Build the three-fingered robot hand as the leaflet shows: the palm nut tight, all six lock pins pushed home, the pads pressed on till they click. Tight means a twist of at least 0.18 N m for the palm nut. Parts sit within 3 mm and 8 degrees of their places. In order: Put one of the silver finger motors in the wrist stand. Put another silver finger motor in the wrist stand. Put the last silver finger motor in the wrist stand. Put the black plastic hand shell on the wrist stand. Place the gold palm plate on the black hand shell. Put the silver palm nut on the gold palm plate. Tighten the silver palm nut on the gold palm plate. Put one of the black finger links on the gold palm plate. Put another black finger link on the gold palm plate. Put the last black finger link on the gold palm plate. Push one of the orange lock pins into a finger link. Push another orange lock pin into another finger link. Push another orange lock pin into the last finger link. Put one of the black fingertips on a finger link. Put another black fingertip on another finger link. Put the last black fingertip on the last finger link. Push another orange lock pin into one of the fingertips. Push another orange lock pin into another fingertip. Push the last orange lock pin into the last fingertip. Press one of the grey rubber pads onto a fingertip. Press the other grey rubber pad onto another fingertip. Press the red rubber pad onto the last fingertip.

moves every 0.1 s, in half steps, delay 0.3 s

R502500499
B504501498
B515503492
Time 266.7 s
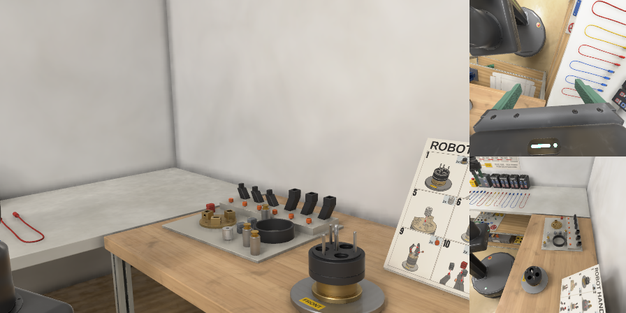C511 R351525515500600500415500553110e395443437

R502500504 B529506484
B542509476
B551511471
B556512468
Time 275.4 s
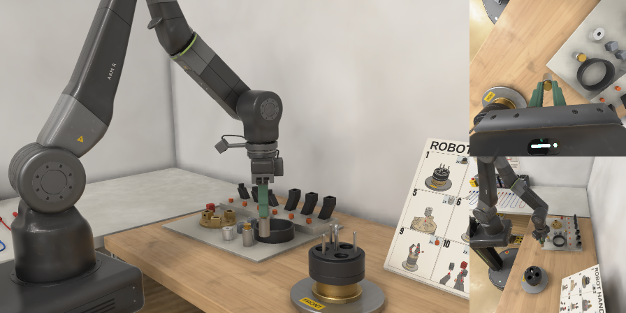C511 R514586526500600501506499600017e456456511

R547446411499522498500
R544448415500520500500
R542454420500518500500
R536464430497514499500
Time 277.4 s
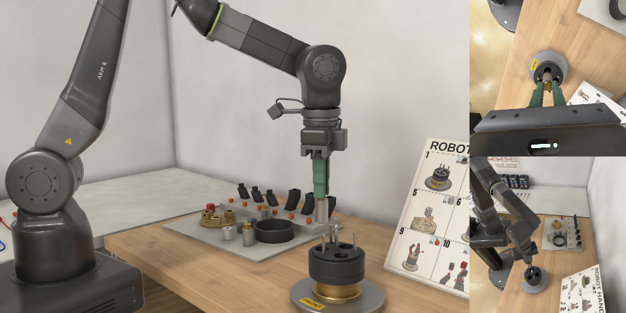C511 R538568484500600502538499593017e462456491

R496534502
R496524500
R497520499
R497528499
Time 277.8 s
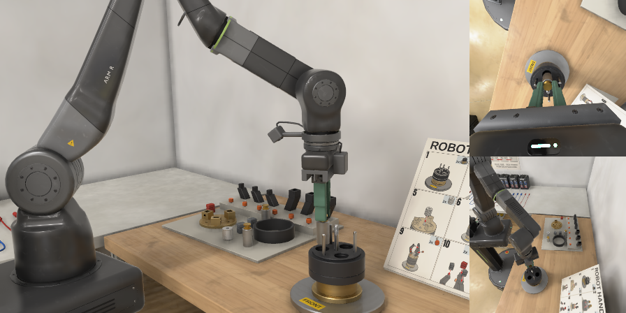C511 R538577484501600502538498593017e466458491

R498534501
R498530501
R497520499
R497508499
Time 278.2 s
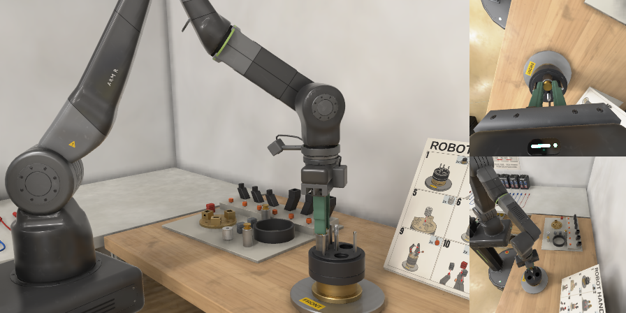C511 R538584484501600502538498593017e471461492

hold
hold
R496502502500500500510
hold
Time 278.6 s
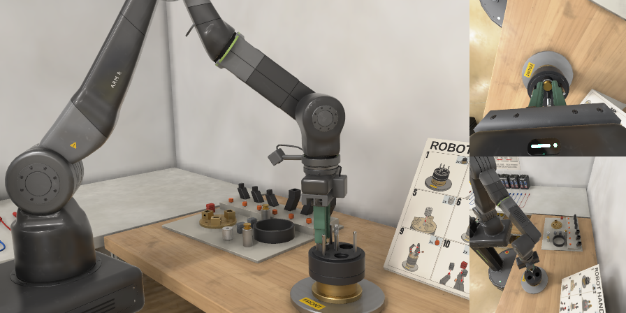C511 R538587484501600502538498593017e472462492

hold
R497502499
hold
hold
R498488501
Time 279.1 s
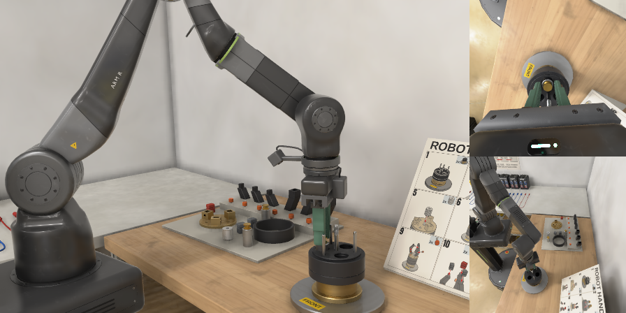C511 R538588484501600502538498593027e473462492

R498474501
R498458501
R496446500
R493446508500498500500
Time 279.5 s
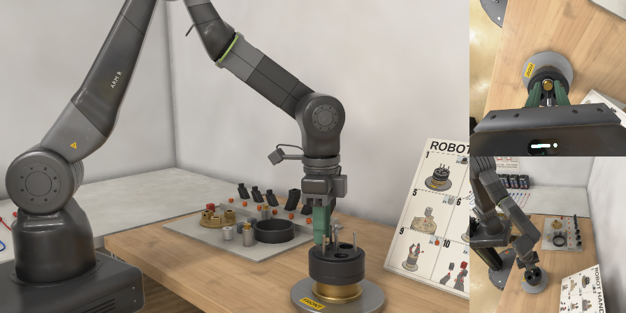C511 R538585484501600502538498593027e471461492

R489460522500494500500
R477480543498484501500
R461500569498472501500
R451512593500460500500
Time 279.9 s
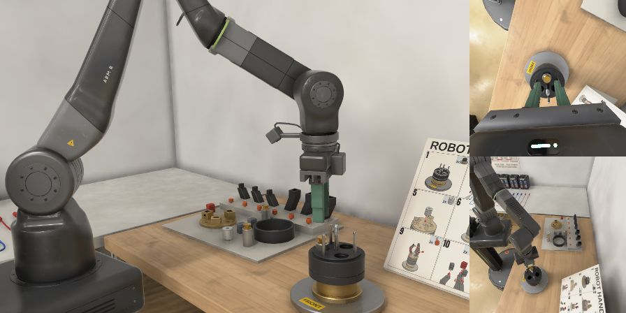C511 R537576485501600502537498593027e466458491

R445522604500450500500
R443526608500444500500
R443528608500442500500
R444530610500442500500
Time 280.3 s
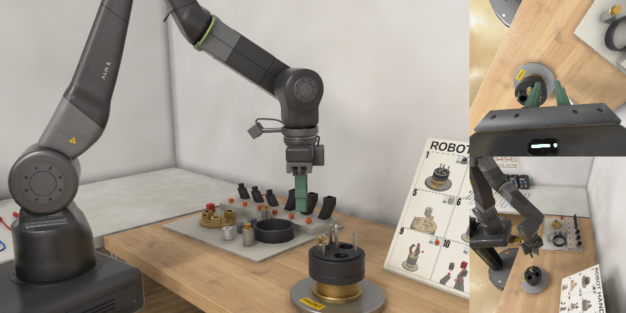C511 R527577504500600501508499600027e459455500

R444530610500442500500
R443532608500444500500
R443534603500448500500
R453534592500456500500
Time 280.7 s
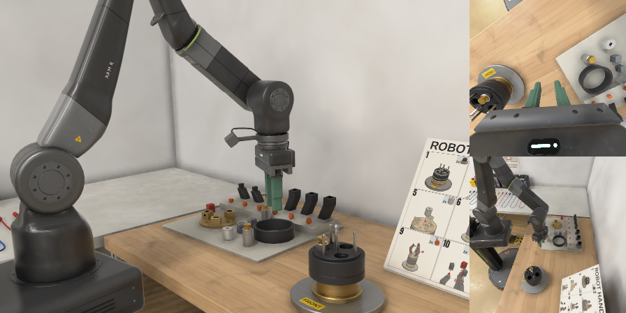C511 R515584528500600500464500593027e455456511

R462534571501468502500
R474532547503480501500
R487526522
R495516507
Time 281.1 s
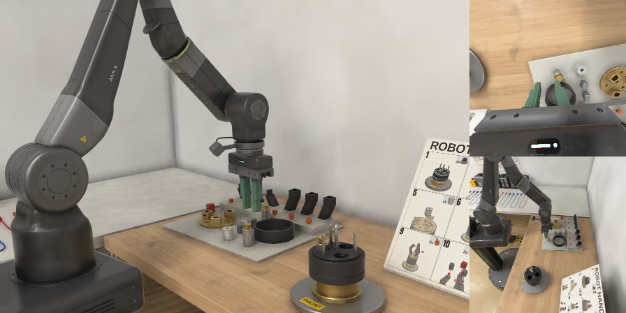C511 R505590546500600499438501578027e453458521

R498508501500500500500
R499502498
hold
hold
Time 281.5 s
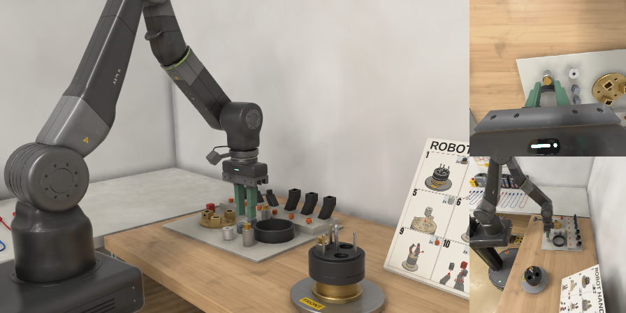C511 R503596551500600500433500574027e455462527

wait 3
R500512500
R500524500
R500528500
R497522499
R497512499
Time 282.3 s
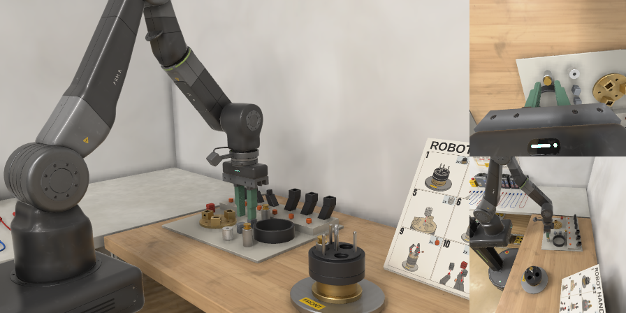C511 R503598551500600500433500574027e456463529

hold
hold
hold
R499500498500500500473
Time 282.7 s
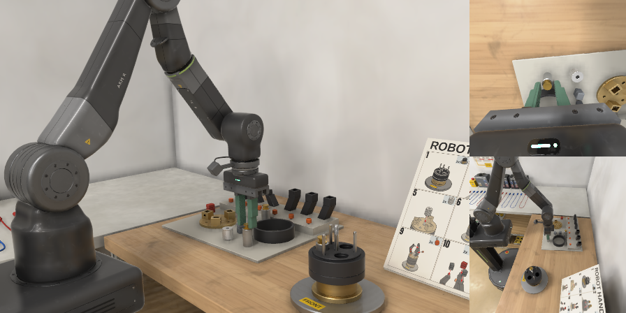C511 R503602551500600500433500574027e458465530

hold
hold
R497498499
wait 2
R499490498
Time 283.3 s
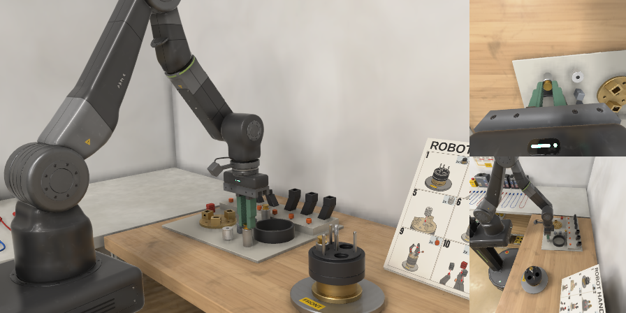C511 R503602551500600500433500574017e458465530

R499478498
R503466492
R510456484
R523450466
R538448442500502500500
